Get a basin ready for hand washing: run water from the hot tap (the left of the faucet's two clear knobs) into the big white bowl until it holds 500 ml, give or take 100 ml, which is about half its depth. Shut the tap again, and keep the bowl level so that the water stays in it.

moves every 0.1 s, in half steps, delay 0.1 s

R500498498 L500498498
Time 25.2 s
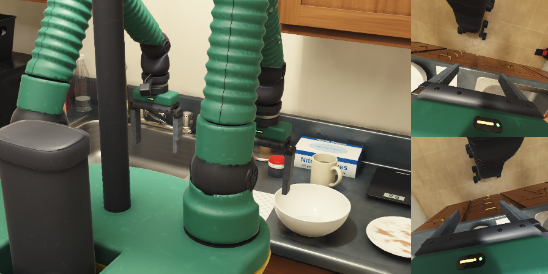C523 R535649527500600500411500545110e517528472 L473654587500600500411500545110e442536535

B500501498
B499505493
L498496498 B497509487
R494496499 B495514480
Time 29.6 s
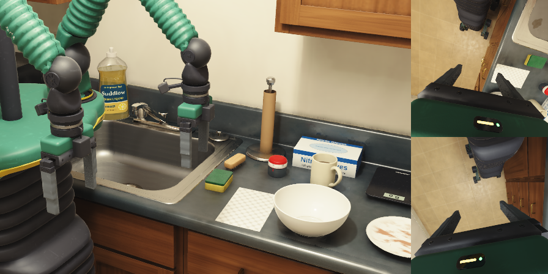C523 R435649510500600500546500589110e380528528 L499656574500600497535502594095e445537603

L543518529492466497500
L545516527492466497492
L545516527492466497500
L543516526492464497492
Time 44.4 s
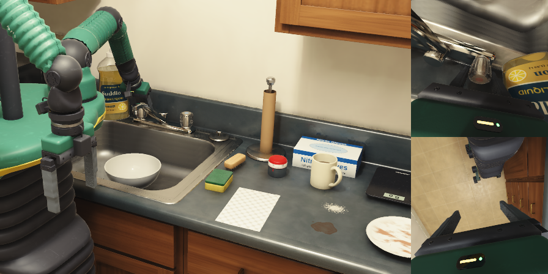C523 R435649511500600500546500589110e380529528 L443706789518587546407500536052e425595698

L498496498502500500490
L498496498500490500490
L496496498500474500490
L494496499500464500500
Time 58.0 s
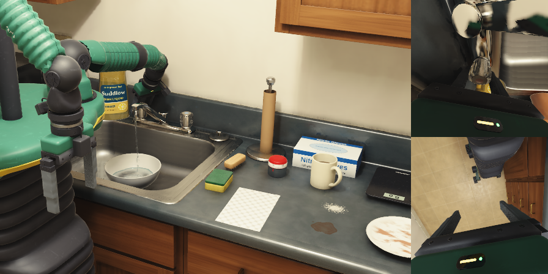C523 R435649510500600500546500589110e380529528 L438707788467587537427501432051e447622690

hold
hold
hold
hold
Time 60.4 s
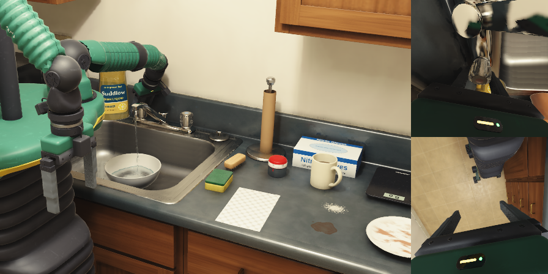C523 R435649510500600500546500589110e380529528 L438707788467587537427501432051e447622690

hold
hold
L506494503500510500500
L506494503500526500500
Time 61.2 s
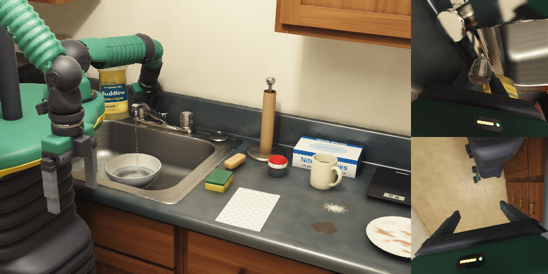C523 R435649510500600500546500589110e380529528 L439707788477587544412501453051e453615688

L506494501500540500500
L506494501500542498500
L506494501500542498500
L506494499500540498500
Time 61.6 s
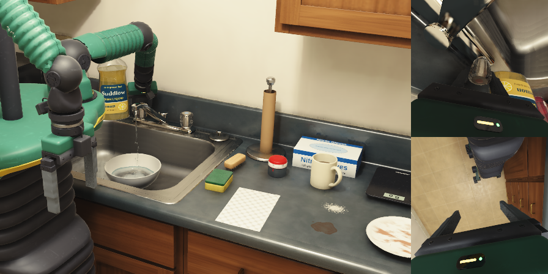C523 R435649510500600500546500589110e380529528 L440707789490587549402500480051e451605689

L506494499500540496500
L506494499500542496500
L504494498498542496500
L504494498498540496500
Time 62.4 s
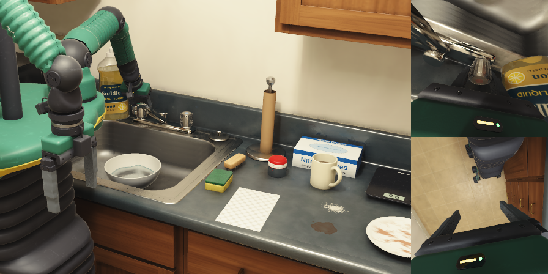C523 R435649510500600500546500589110e380529528 L443707789517587547406500534052e427595698

hold
hold
L496494496500504500522
hold
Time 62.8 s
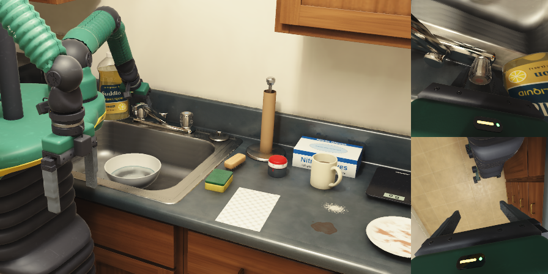C523 R435649510500600500546500589110e380529528 L443707789519587546407500538052e424595698

hold
hold
L497490494
L494470483
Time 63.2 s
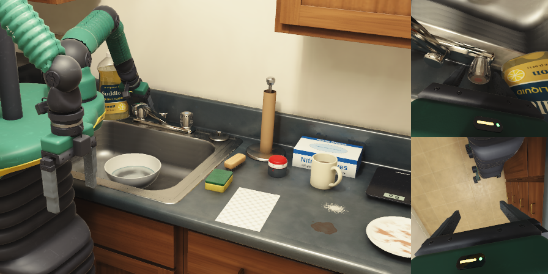C523 R435649510500600500546500589110e380529528 L443706788520587546408500539074e423595698

L487444469
L479424456
L476416444498502500508
L472422429490502503500
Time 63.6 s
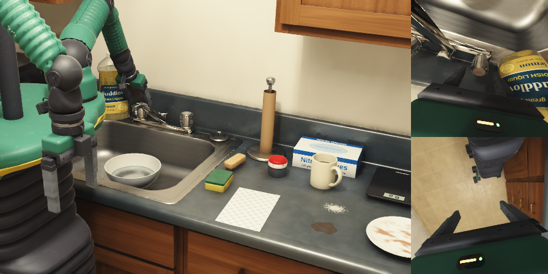C523 R435649511500600500546500589110e380529528 L440694782520586546408500539074e419582696

L471434417483504506520
L470446407477506511500
L469456403475506511509
L470460405475506511500
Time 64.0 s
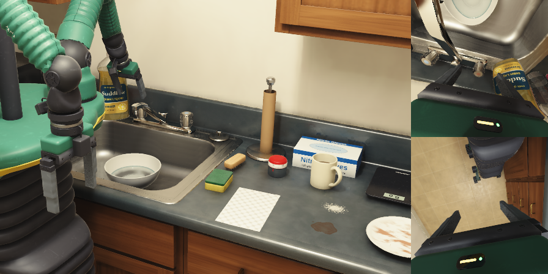C523 R435649510500600500546500589110e380529528 L434681764517592535410500543101e419563687

L468464413475504511506
L474470426479504508500
L480476444485504508500
L489486469490502505500
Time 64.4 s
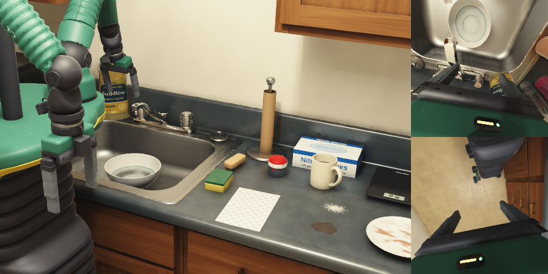C523 R435649510500600500546500589110e380529528 L429674747512597521411501546110e423553679

hold
hold
L498498498
hold
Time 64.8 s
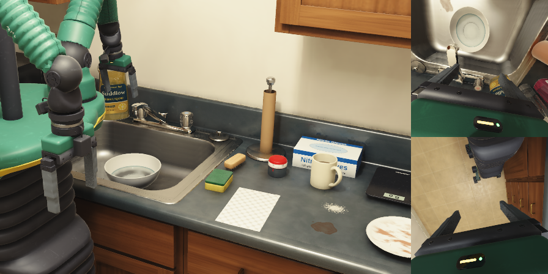C523 R435649510500600500546500589110e380529528 L428673745510598518411501546110e424551677

hold
hold
hold
hold
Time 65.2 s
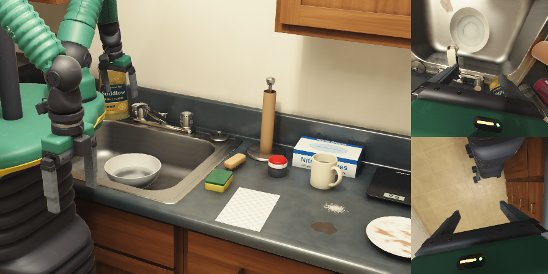C523 R435649510500600500546500589110e380529528 L428673745510598518411501546110e424551677

hold
hold
hold
hold
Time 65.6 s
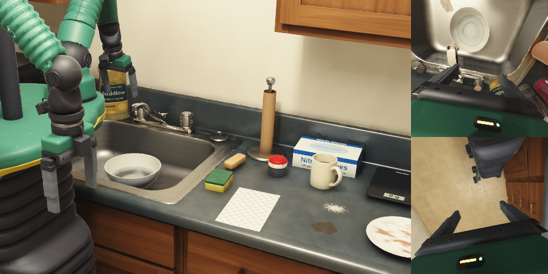C523 R435649510500600500546500589110e380529528 L428673745510598518411501546110e424551677

hold
hold
hold
hold
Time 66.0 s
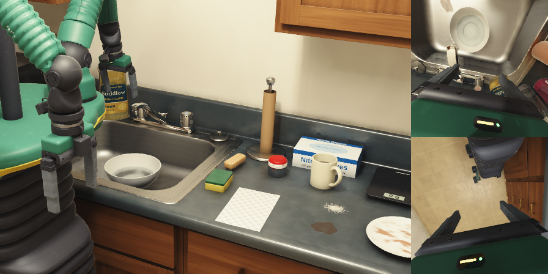C523 R435649510500600500546500589110e380529528 L428673745510598518411501546110e424551677

done
